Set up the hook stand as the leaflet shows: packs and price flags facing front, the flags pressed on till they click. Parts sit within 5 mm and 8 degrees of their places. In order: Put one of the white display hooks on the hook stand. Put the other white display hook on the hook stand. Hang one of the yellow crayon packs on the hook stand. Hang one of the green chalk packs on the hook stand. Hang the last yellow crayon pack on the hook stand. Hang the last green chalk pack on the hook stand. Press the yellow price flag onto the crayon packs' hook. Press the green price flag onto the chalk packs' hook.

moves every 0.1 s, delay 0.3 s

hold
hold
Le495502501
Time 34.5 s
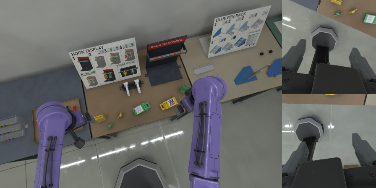C573 R549661285500600500589500546094e536614202 L439666265500600500589500546094e435636185

Le491503501
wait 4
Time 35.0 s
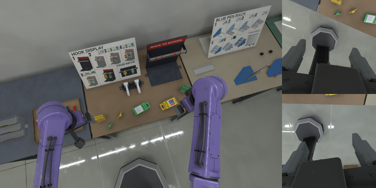C573 R549661285500600500589500546094e536614202 L439666265500600500589500546094e434637185

hold
B505500498
B516500493
B529500486
B542499480
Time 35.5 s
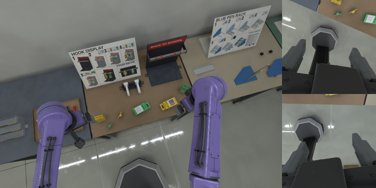C573 R549661285500600500589500546094e536614202 L439666265500600500589500546094e433637185

R498503506 B552499475
B560498472
B564498470
B565498470
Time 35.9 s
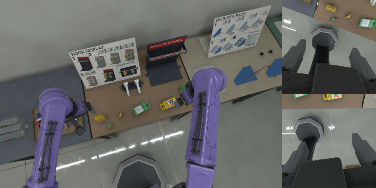C573 R550661294500600501591500542094e533614211 L438665279500600501591500542094e430637197

B564498472
B559498473
B552499476
B542499481
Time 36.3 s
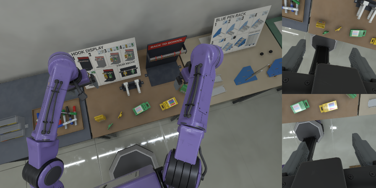C573 R551661314500600500594500534094e528614231 L439666309500600500594500534094e423637227

B530499486
B516500493
hold
R500497495
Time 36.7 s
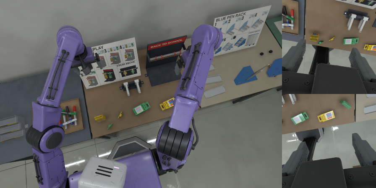C573 R554662330500600500596500528094e525614249 L441666333500600499596500528094e420637253

hold
hold
hold
R492511504500500500460e486503503
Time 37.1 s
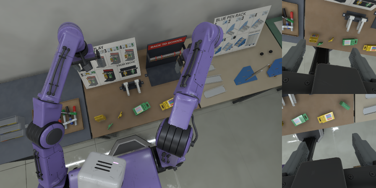C573 R554661330500600500596500528094e524614253 L441666333500600500596500528094e419637257

R483522503500500500460e477505505
R472537504500500500461e470507505
R464547506e476506503
R458555509
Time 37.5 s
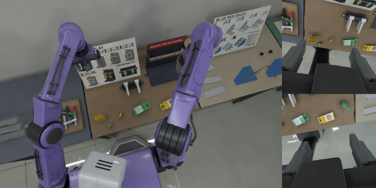C573 R553663332500600500596500527068e523614253 L441666334500600500596500527094e420637257

R456559511501500500500
R455562510e484508507
R454562510e494505510
R453562509e502504514
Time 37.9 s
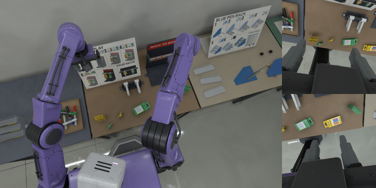C573 R542677333500600500596500527044e514617254 L441666334500600500596500527094e420637257

R453561510e505505519
R454562510e503508524 L500500500
R454562510501500501500e500512528
R455562510e499516532
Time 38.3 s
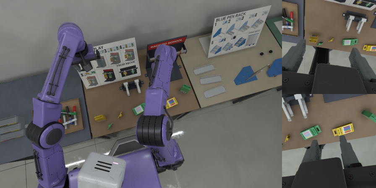C573 R524701337501600500596499527044e510619258 L441666334500600500596500527094e420637257

R456562509e494521533
R460561509e490525533
R466559508e492526532
R475550506e495524527
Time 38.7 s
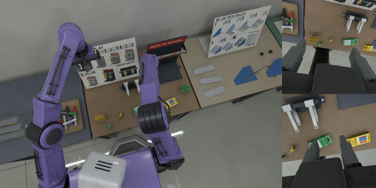C573 R508724341500600500596500527044e510623268 L441666334500600500596500527094e419637257

R485539504
R494523502
R498510501
hold
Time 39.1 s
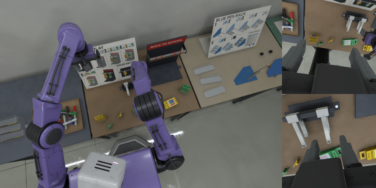C573 R497743343500600501596500527044e507632279 L441666334500600500596500527094e419637257

hold
hold
R500513500
R499525500
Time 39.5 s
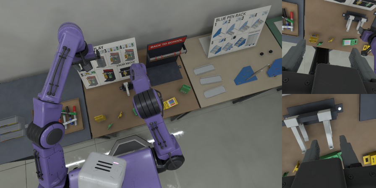C573 R496748343500600501596500527044e506635282 L441666334500600500596500527094e420637257

R499533500
R499530501
R499523500
R500516499
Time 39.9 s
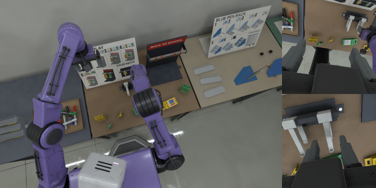C573 R496751343500600501596500527044e506637284 L441666334500600500596500527094e420637257

R500510499
R500506500501499500460
R500504500501499500460
R500502500500500500467
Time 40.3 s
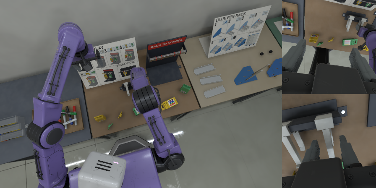C573 R496761343500600501596500527044e505642288 L441666334500600500596500527094e420637257

hold
R500498500
R500487500
R501472500
R509455502
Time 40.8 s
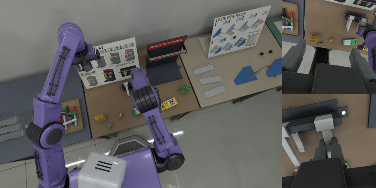C573 R496762343500600502596500528012e505643288 L441666334500600500596500527094e420637257

R521444505
R538442509
R551445512e530474486
R561452514e533480491
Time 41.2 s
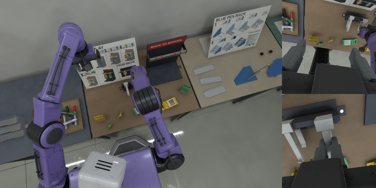C573 R496754344500600501596500528012e506639285 L441666334500600500596500527094e420637257

R565455515499500500500e535485494
R567457515e536489496
R567458515
R568459515
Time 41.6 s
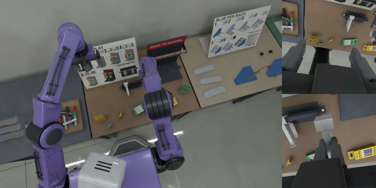C573 R512735347499600502596500528012e516629280 L441666334500600500596500527094e419637257

R568459516499500499500
R567460520
R563461525
R552469534
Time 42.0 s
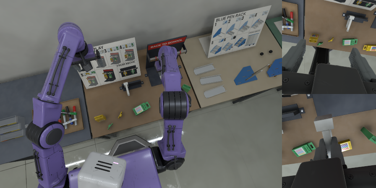C573 R535720353499600501596501528012e529626278 L441666334500600500596500527094e419637257

R538478542
R520490542 L499500500
R506498536
R498502523
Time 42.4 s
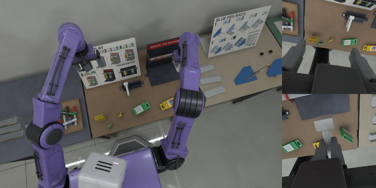C573 R557706361499600500596501528012e541629282 L441666334500600500596500527094e419637257

hold
hold
hold
hold
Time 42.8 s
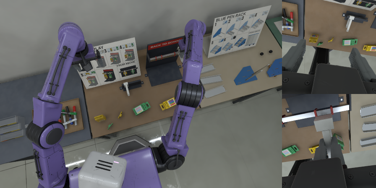C573 R562704374500600499596500527012e545640292 L441666334500600500596500527094e419637257

R499506500
R498513500
R498517501
R498518502
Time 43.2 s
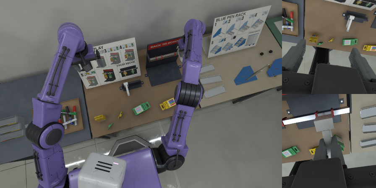C573 R562704375500600500596500527012e544641293 L441666334500600500596500527094e419637257

R499518502500500500500
R499519501
R500518501
R499517500
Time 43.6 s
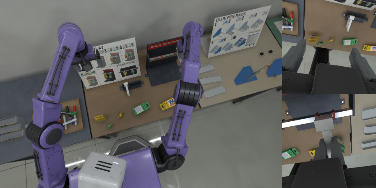C573 R561709375500600500596500528012e544642294 L441666334500600500596500527094e419637257

R500514500
R499511500
R500506500
hold
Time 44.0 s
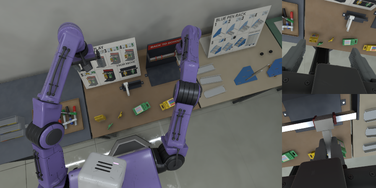C573 R561715375500600500596500527012e544643295 L441666334500600500596500527094e419637257

hold
hold
R500500500500500500520
hold
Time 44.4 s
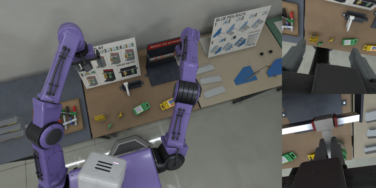C573 R561718375500600500596500528012e544644295 L441666334500600500596500527094e419637257

hold
R500500500
R500493500
R500482500
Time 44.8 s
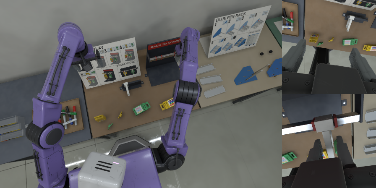C573 R561718375500600500596500528032e544644295 L441666334500600500596500527094e419637257

R490475496
R474478488
R456489480
R443503475e466473480
R437514472500500500512
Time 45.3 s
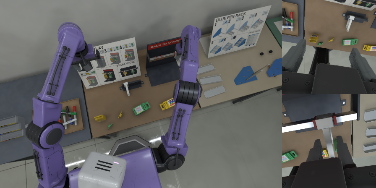C573 R561714375500600500596500528032e544642294 L441666334500600500596500527094e419637257

R436521472
R437523471
R438524471
R437524471500500501500
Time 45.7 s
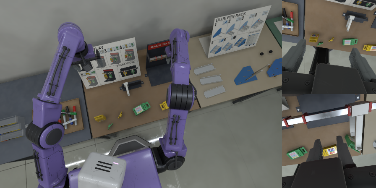C573 R543713367500600500596500528036e533633288 L441666334500600500596500527094e419637257

R437524471
R436524472
R437524472
R437526472
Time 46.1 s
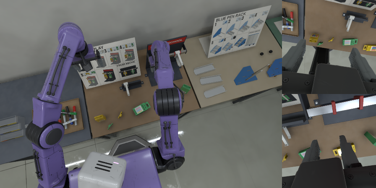C573 R521722357500600501596500527044e521629282 L441666334500600500596500527094e419637257

R439527472501500500500e477505493
R442530474e484507499
R447532477e490510505
R458532482e492513510
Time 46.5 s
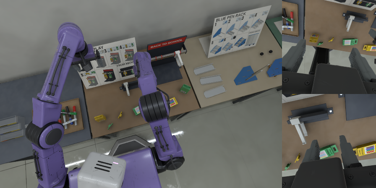C573 R499730347500600501596500527044e510629277 L441666334500600500596500527094e419637257

R473531489e496513513
R486524494e500510512
R495514498500500501500e501506508
hold
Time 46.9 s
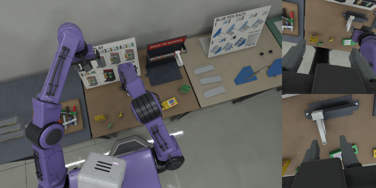C573 R480741339501600502596499527044e505633278 L441666334500600500596500527094e419637257

hold
hold
hold
R500512500
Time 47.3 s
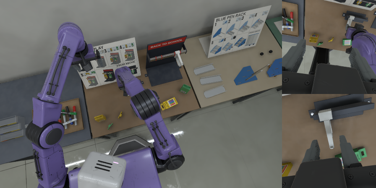C573 R476747338500600502596500527044e504636281 L441666334500600500596500527094e419637257

R500525500
R500533500
R499530501
R499523500
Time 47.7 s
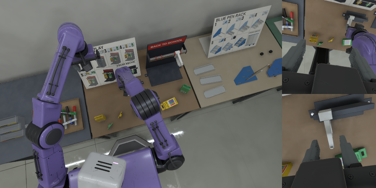C573 R476748338500600502596500527044e504636282 L441666334500600500596500527094e419637257

R500516500
R501510499
R501506500500500500460
R500504500500500500460
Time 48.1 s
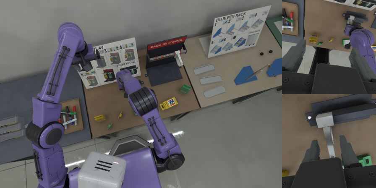C573 R476759338500600501596500527044e502642286 L441666334500600500596500527094e419637257

R500502500500500500470
hold
R500499500
R500488500
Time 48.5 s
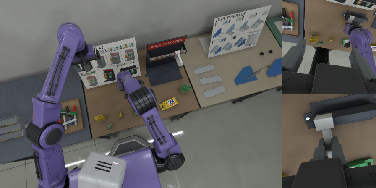C573 R476762338500600501596500527012e501644287 L441666334500600500596500527094e419637257

R501475501
R506458502
R514447503
R528443507
